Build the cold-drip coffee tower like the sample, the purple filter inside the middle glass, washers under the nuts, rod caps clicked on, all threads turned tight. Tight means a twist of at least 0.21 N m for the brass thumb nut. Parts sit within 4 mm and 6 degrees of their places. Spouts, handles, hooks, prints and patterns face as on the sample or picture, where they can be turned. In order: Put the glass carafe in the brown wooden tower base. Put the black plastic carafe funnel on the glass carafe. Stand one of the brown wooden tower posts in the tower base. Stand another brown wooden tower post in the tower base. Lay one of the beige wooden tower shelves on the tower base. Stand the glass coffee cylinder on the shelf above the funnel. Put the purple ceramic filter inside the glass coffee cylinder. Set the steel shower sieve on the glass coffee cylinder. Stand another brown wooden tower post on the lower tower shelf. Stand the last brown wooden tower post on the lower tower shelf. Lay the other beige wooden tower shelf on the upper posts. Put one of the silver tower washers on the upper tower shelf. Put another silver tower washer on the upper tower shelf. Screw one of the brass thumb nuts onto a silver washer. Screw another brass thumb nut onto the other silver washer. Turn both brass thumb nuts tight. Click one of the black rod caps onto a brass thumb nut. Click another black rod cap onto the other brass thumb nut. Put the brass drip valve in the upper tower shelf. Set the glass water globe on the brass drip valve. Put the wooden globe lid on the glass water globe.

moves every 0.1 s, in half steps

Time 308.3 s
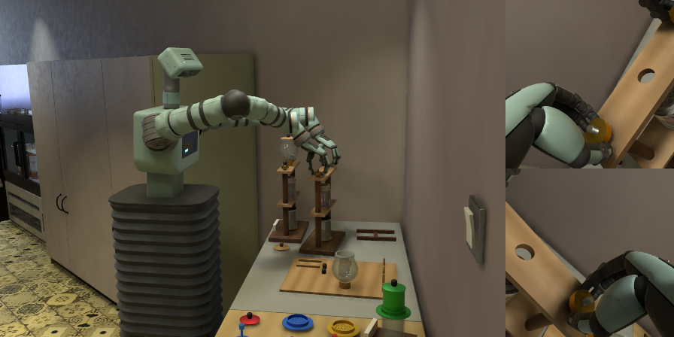C511 R556594719500600500597500475026t512520604i518559606m503558605e484529672 L571594759500600500413500549026t513480604i518440605m503442605e515553837

R496498501500418502500 L498498502502416500500
R498498498500412500500i500501500 L498496498500410500500
R498498498502410500500t500499500i500501500 L497496496500410500500t500501500
R497498496502410500500m500501500 L498496498502410500500
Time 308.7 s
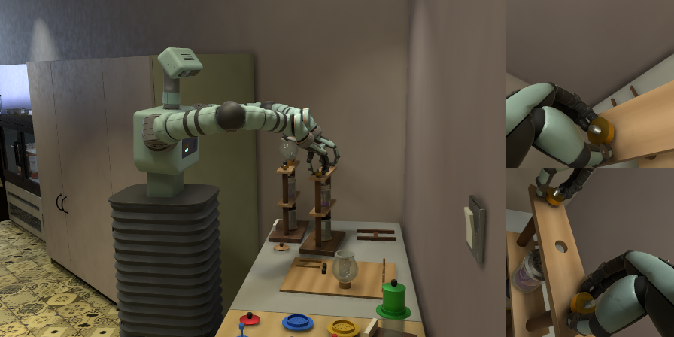C511 R556594720500600499592501539029t513518604i518560605m503559605e481537662 L572594760500600499401500486029t512482604i518440605m503440605e517548826

R499496496500410500500 L498498500502410500500
R500498500500410500500 L498498500502410500500
R498498502502412500500 L496496501502412500500
R496498503502424500500 L496494501502424500500
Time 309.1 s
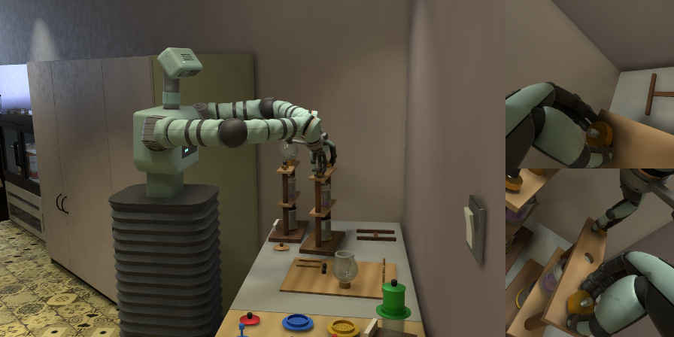C511 R556594719500600500548500588030t512518604i518560606m503560605e483550663 L572594759500600500432500427031t512483605i518440605m503440605e517543807

R496498503500440500500 L496494501500442500500t501498500
R497498505498466500500 L496496503500468500500t502497500
hold
hold
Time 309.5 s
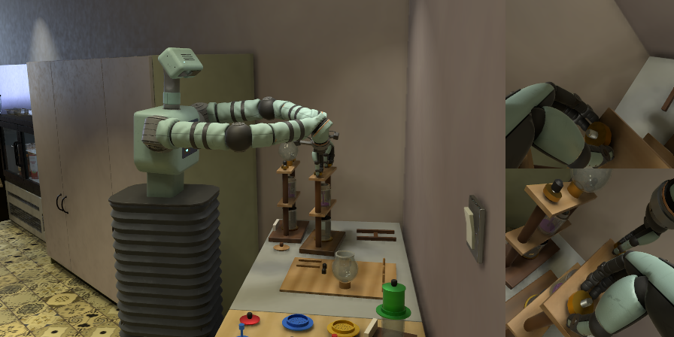C511 R556594719500600500521500598030t512518604i518560606m503560605e486553669 L572594759500600500454500411030t513483605i518440605m503440605e515542798

hold
R498498500500504498500t501500501i500496500m501498501 L496498503500504500500i500503500m500502501
R498498502500506500500i500494500m501496501 L498498502500506500500t500499500i500505500m500504501
R496498503500508500500i500495500m500496500 L499498504500508500500t499499500m500505500
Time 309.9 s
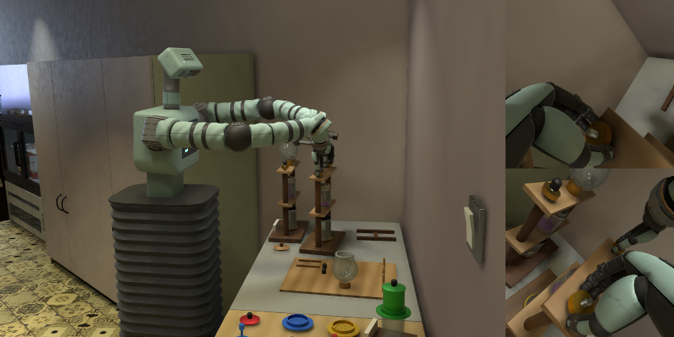C511 R556594719500600500523500597028t513517605i518557606m504559606e486553669 L571594759500600500452500412028t513483605i517443605m503442606e515542799

R496496503500512500500t500504499i500498499m500499499 L497498505500510500500t500494499i500501499m500500499
R496496503500522500500t500510498i500495498m500499499 L496498503500520500500t500489498i500502499m500499499
R498496500500534500500t501515497i499493498m500498499e486484478 L496496503500534500500t500487497i500504498m501500499
R498496502500560500500t502515497i499491498m500497499 L497496505498560500500t500487497i500506498
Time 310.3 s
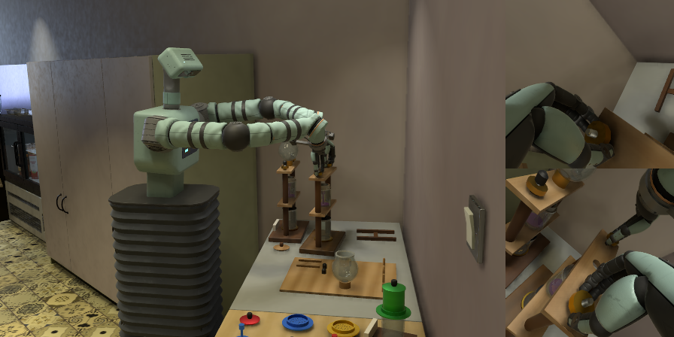C511 R556594719500600500539500592023t512520604i518556605m504556605e484551665 L571594759500600500439500421025t514481604i518444605m503443605e516542804

R499496504498582498500m500497499 L497498507498582500500t499487497i500507498m500502499
R497496505500590498500i499489497m500496499 L497498507498592500500
R497496505502592500500 L499496506498596500500
R499496504500594500500 L499496506500596498500i499508498
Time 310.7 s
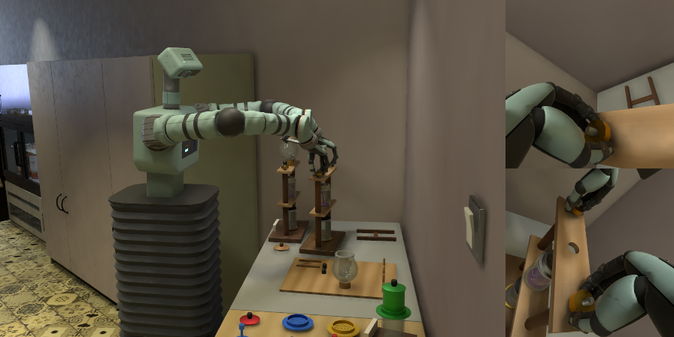C511 R556594719500600500587500549022t511521604i518556605m503556604e480538661 L571594759499600500403499475023t515480604i518444605m503444604e517547822

R497496505500594500500 L499496506500594498500
R496496503500594500500 L499496506498594500500
R498496502498592500500 L499496506498592500500
R497496505498580498500e523472569 L499496506498578498500
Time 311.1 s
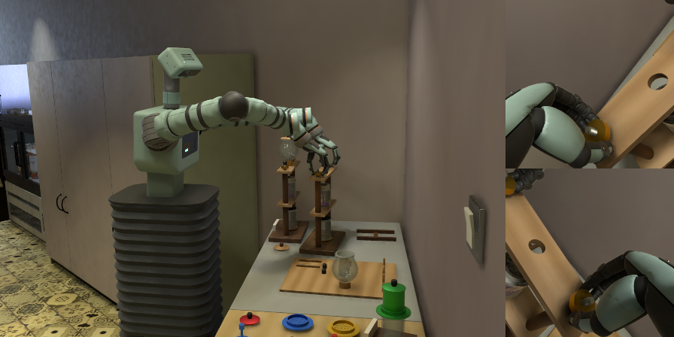C511 R556594719500600500598500482022t511521604i517556605m503556605e483528671 L571595759499600501410499543023t515479604i518443605m503444604e515553835

R496496503498562498500 L499496506498560498500t497490498
R496496503498534500500 L499496504498536498500
R496496503498512500500t504513497 L499496504
R496496503 L499496504500502500500
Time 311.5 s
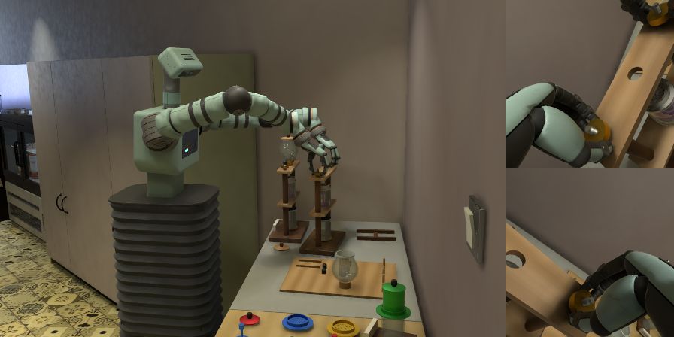C511 R556594719501600500589499454022t511521604i517556605m503556605e485525679 L571595759500600500426501567023t515479604i518443605m503444604e514556838

hold
L496496503
hold
hold
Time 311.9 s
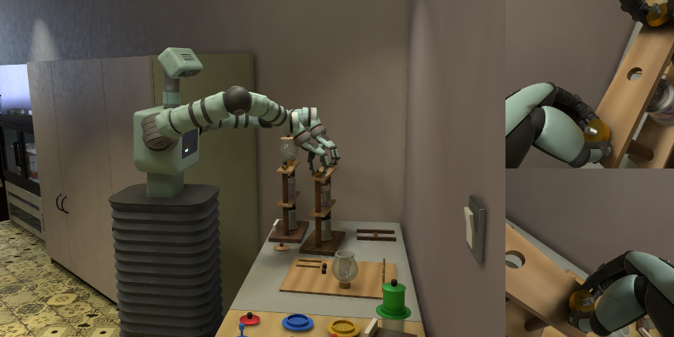C511 R556594719501600499589499454022t512521605i517556605m503556605e485525679 L571595759500600500426500567023t514478604i518443605m503443604e514556838

hold
L496496503
hold
Lt497491497m501503499
